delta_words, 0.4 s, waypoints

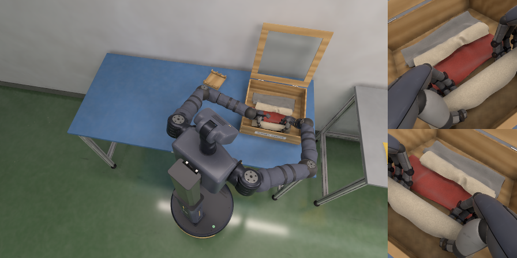R 534 1434 761, -34 93 -11, 6 14 99, 31, tips 16 20 125, 21 68 126, 4 64 126, -13 60 121, -28 58 109. L 397 1433 797, 25 93 -26, -43 -13 -89, 32, tips 19 -19 125, 21 -67 126, 4 -64 126, -13 -60 122, -28 -59 109. Base. Camera 2341, -3 88 47, 100 4 0

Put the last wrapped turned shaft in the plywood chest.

R down 6 tipaway 0 close 15t500519496i499488497m501495498r500498499l500500500 L left 1 down 6 near 1 tipaway 0 close 15t498477495i500513496m500507497r501503499l500500500 B500500500
